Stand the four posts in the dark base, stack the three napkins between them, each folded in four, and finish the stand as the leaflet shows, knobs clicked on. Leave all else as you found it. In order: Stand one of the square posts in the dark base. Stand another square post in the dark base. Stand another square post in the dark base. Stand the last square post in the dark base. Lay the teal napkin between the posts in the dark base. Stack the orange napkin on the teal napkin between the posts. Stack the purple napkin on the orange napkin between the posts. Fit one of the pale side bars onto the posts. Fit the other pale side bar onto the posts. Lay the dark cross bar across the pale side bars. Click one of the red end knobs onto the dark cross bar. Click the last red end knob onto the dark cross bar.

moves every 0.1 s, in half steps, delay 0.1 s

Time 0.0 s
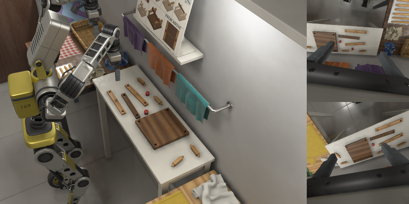C543 R464750566500600500467500594110e430719507 L436732624500600500467500594110e381712655

hold
B500500497
B500500489
B500500478
R500500498 L500500498 B500500467
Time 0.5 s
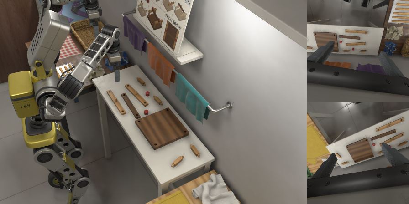C543 R464750564500600500469500595110e429719506 L437732623500600500469500595110e382712655

B500500457
B500500448
R500500498 B500500440
L500500498 B500500433
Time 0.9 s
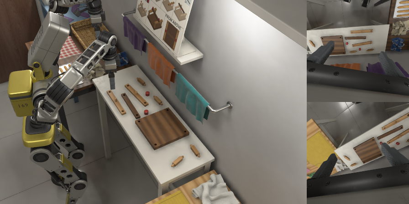C543 R461751550500600500482500598110e419719499 L443732612500600500482500598110e391712652

B500500428
B500500424
R498500500 B500500422
L500500500 B500500422
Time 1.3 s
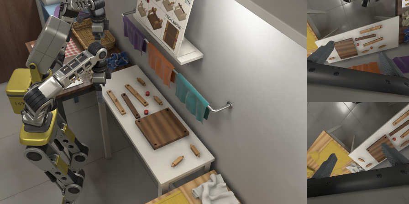C543 R452751529500600500505500600110e401719489 L448732594500600500505500600110e407712644

B500500423
B500500425
B500500429
B500500435
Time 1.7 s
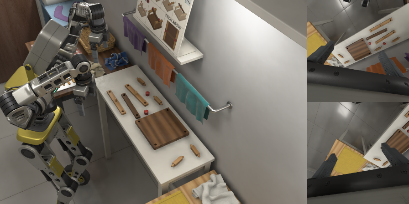C543 R438751510500600500527500596110e379719482 L449732574500600500527500596110e421712632

B500500443
B500500451
B500500460
R502500500 B500500470
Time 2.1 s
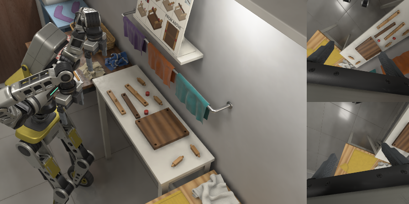C543 R426751499500600500543500590110e361719481 L447732560500600500543500590110e429712622

L502500502 B500500481
R502500502 B501500492
B507500499
B519500501
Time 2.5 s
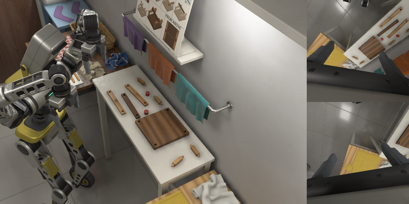C543 R422750496500600500547500588110e356719482 L447732556500600500547500588110e432712617

B533500500
L507502497 B546500500
R507502497 B554500500
B559500501
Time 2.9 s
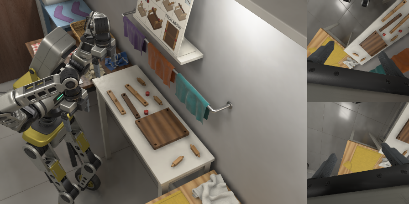C543 R436750489500600500547500588110e367719476 L460732549500600500547500588110e443712612

B559500501
B555500500
B548500500
B537500500
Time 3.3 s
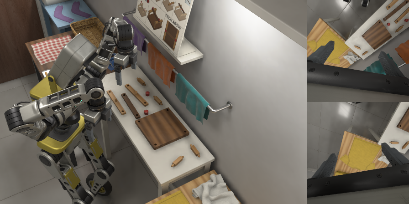C543 R459751477500600500547500588110e390719464 L483733537500600500547500588110e466712600

B523500501
B509500501
B501500505
B498500513
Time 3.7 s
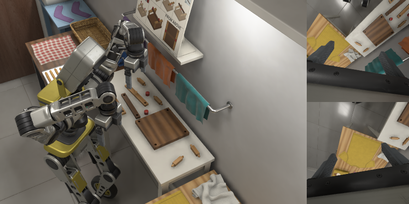C543 R467751473500600500547500588110e400719458 L491732533500600500547500588110e476712594

B499500523
B500500533
B501500542
R502500502 B501500550
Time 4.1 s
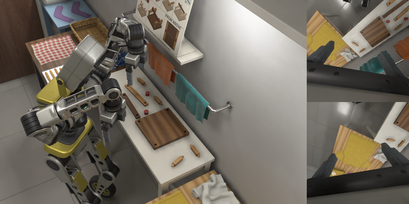C543 R473751478500600500540500592110e406719458 L492732540500600500540500592110e473712599

L500500502 B501500558
B500500564
B500500569
L500500502 B500500574
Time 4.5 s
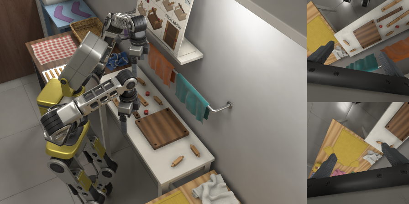C543 R486751491500600500522500597110e423719460 L493732555500600500522500597110e464712610

B500500578
B500500580
B500500580
B500500580
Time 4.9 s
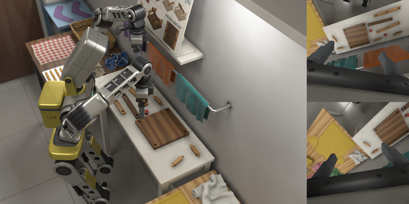C543 R499751512500600500499500600110e445719466 L491732576500600500499500600110e450712621

B500500578
B500500576
B500500572
B500500567
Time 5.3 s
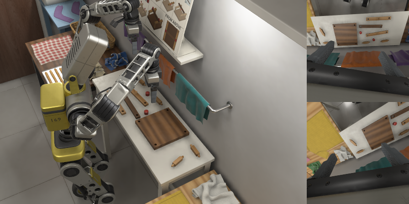C543 R507751534500600500475500597110e465719477 L484732595500600500475500597110e433712630

B500500560
L500500498 B500500553
B500500546
B500500538
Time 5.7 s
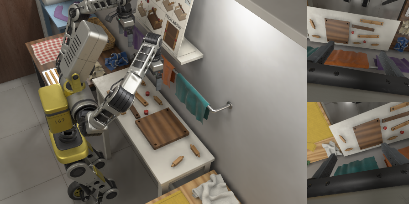C543 R509751552500600500459500591110e478719489 L475732607500600500459500591110e419712633

R500500498 B500500529
B500500519
B500500509
R500500498 L502500498
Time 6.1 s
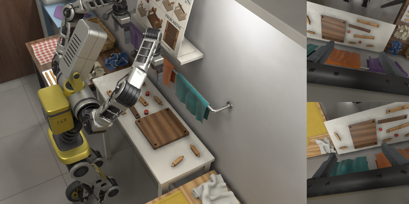C543 R509751560500600500452500588110e484719496 L471732612500600500452500588110e412712634

hold
hold
hold
R503510492502504500460e510512483 L500518502498496498460
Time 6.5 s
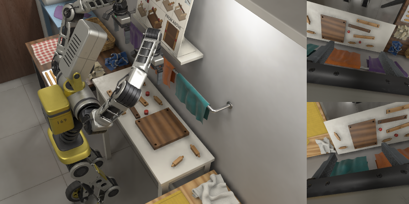C543 R509751560500600500452500588110e484719496 L472732612500600500452500588110e412712633

R507524483506510501460e523526467 L500536502497490495460
R510538473510516501460e531540450 L500556502493482493460
R513546467512522502476e535554438 L499572504491478491480e466514552
R516554462514526502500e530562432 L501584506490474488500e474530571
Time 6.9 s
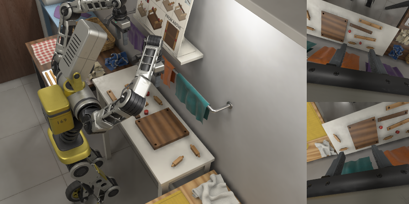C543 R510757555500600505460495591052e489724489 L471742613504600497443505582049e408713638

R518560460516528502500e522568428 L503590507490472486500e484544581
R518560460518530503500e516572430 L503592507490472486500e483544572
R520560460516530502500e508572432 L501588506490470486500e476536555
R520558460516528502500e505576438 L501586506490470486500e481538550
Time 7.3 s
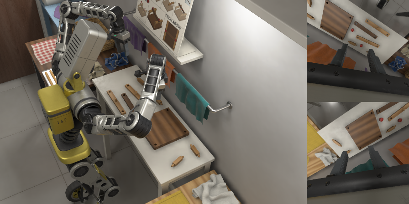C543 R514769547501598518481483597050e494738474 L472762614515598491429517568050e403721654

R520558462516528502500e498580443 L503584507488472486500e484538544
R521558465516530502500 L507580507488472486500
R521558467516530502500 L507576507490470486500
R519556468516528500500 L505574505490470486500
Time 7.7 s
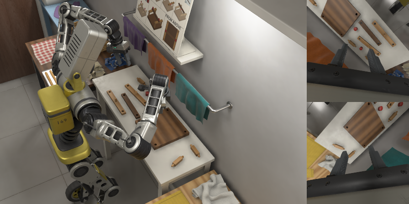C543 R519782539505596529503471596050e493755461 L473780616528595488418530549050e399728663

R518554470516528502500 L505572505490472486500
R518554472516528504500 L506566503487472490500e499526522
R518554472513528506500 L506564503485474494500e507526521
R518554474510524514500 L508562503480476501500e512524518
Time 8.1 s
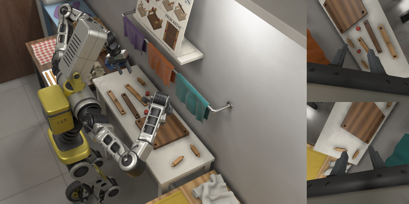C543 R522794532510591539523460588050e488771452 L474795616538591486413541527050e397733667

R516554476507520523500 L508560501477478507500
R518554476504520527500 L512560504475480508500
R519552479504518527500 L514558504475480508500
R521550483506518527500 L515556506475480508500e519546525
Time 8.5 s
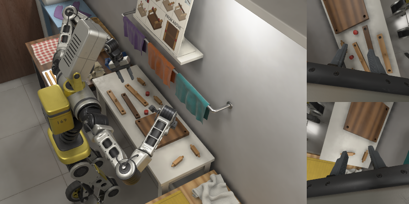C543 R526806527501590543544461581050e485780449 L476809617537590476408539505050e400739671

R521552483506518527500 L517554507475480508500e518552527
R524552485506520527500 L519554507475480508500
R526550488504520527500 L521552507475480508500
R528548490504518527500 L525548508475480508500
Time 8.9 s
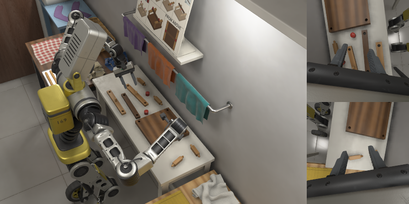C543 R531817523489587548562468571050e484781449 L480821618535587465406532484050e405749676

R529546492506518527500 L527546510475480508500
R531546494506518527500e524488516 L527544510475482508500
R531546496504520527500e529494522 L529542510475482508500e515544510
R533546499504520527500 L531540512475480508500e515540508
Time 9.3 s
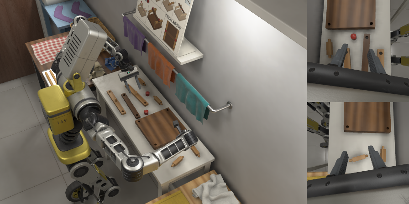C543 R538828522478581554577480561050e489778452 L486831620535581453408520466050e408759679

R532546501506518527500 L533536513475480508500
R530542500505516523500 L531532511477482509500
R528536502505516521500e531510527 L527526508479484507500
R522528503504514517500 L521518507483486506500
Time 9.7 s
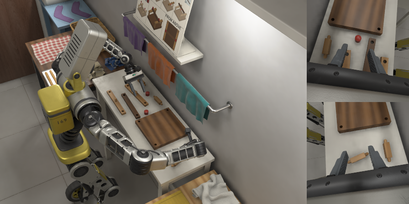C543 R544837522471574560587494549050e497776458 L493838622537574444413506450050e412768681

R514520502503508510500 L515512506487490504500
R508508501501504504500 L508506503
hold
hold
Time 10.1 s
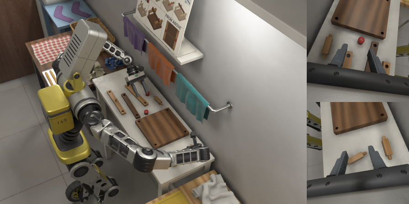C543 R547841522469571564590500544050e501778462 L496841623539571441416500445050e413773681

hold
R505508505 L506510501
R509518509 L510524503
R516526516500500502500 L518536505500498500500
R521530521 L525542508
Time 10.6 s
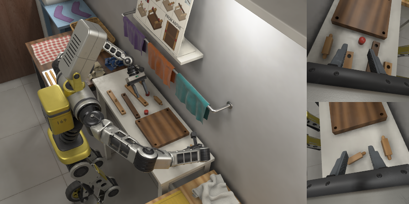C543 R548842523469571564590500544050e502779464 L497843623539571441416500445050e414775681

R529532526 L531540511
R532532529 L536534513500498500500
R538528534 L548522519
R543522537 L557512522
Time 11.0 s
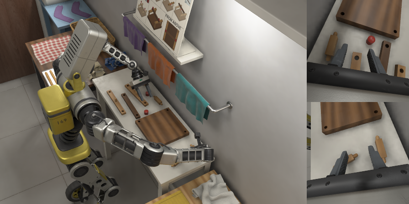C543 R554849529468570563590501544050e509782473 L503851626539571441417500444050e420781679

R545518537 L561508525
R542516534 L557506524
R529516524 L542508518
R514518512 L523510509
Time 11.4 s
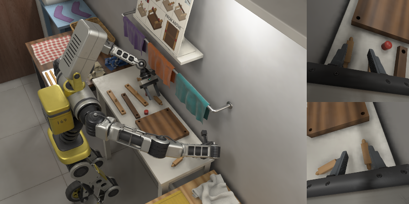C543 R563853536468570563590500544050e515787487 L516854631539571441417500444050e429787674

R507520505 L509514505
R504520503 L506518503
R502520500 L502524500
R502518500 L502522500
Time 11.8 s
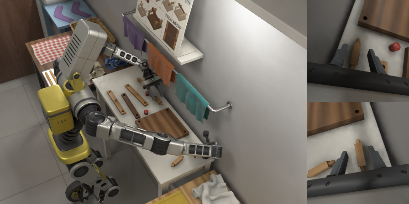C543 R565858538468570563590500544050e517792493 L519857632539571441417500444050e432790672

R500516500 L500518502
R500512500 L500514502
L500508500
hold
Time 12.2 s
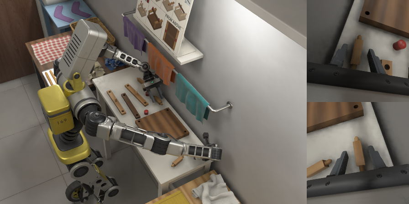C543 R566861538468570563590500544050e517795495 L519861632540571442417500444050e432793671

L500500500
Le500494500
hold
hold
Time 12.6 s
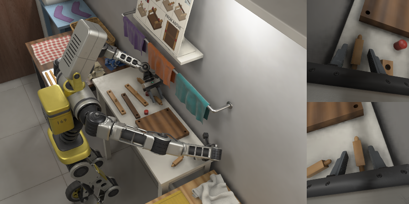C543 R566861538468571563590500544050e517795496 L520861632540571442417500444050e432793671

R500500500500500500460 L500500500500500500460
R500500500500500500460 L500500500500500500460
R500500500500500500470 L500500500500500500460
L500500500500500500481
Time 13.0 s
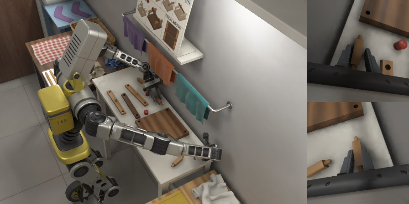C543 R566861538468571563590500544019e517795496 L520861632540571442417500444019e432792671

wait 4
R500494500 L500494500
R500488500 L498486500
R500480498 L496478497
R496476497 L494476497
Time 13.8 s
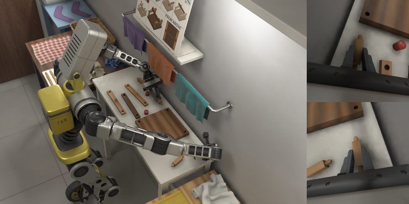C543 R566860538468571563590500544019e517794495 L520860632540571442417500444019e432791672

R491470495 L487474492
R479468489e490460454 L474474484
R455466475e478448426 L450476469
R432466466e460454401 L430480455
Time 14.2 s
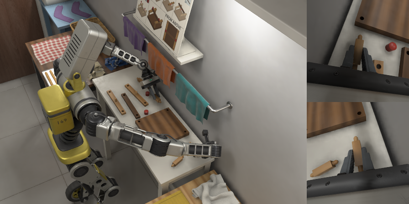C543 R563854537469571563590500544019e516787488 L516854630540571442417500444019e429787674

R434470468498498498500e454468411 L432480454500502500500
R449476478497494493500e461478438 L447482460502504498500e482482510
R467482489496488485500e473482460 L468486471512510498500e500458498
R478488497495482479500 L482488481521518497500e520446489
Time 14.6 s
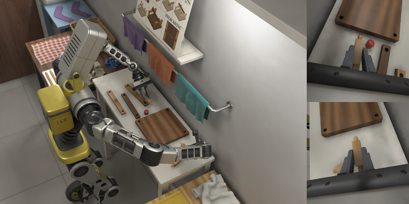C543 R551847531470572562589498545019e507779470 L503850621540571442417502445019e421780679

R486488502494480475500 L492486485527520496500e522446485
R485488504492480475500 L494488487527520494500e525452481
R485488506492480475500 L496488487527520494500e525448477
R487490508492480475500 L498486488527522494500
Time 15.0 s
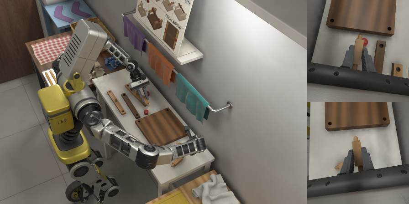C543 R546845531475580554580486558019e503777465 L500847618535579451410514458019e425769676

R489492508492482475500 L500488488527522494500
R488490510492482475500 L502486488527520494500e522468477
R488492512492480475500 L502488486527520494500e519478481
R488492512494480475500 L502488486527520494500e519482481
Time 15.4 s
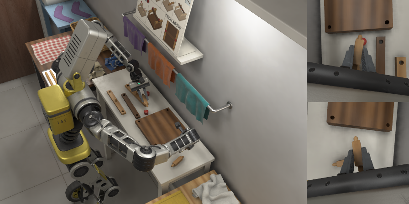C543 R544843533484588546567475570019e500775462 L500844615533587462406525477019e431759670

R490494515494480475500 L504490486527520494500e522478477
R490494515492480475500 L504492486525520494500e522482477
R492494515492480473500 L506492487525520494500e521488479
R492496515492480473500e497506495 L506494489527520494500e524486473
